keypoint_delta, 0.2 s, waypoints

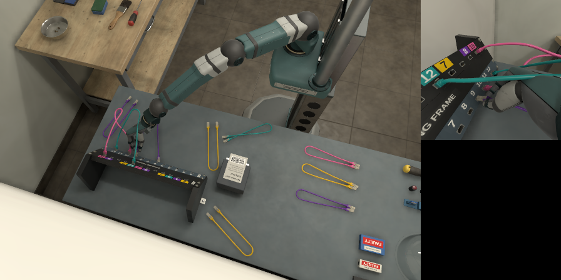R -385 1176 445, -6 78 -62, -96 13 26, 0, tips 13 36 125, 16 58 126, 6 45 63. Base. Camera 2090, -5 93 38, 100 5 0

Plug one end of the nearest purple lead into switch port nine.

R498500495498502504507501501t503518494i503483494m500500500 B500500500
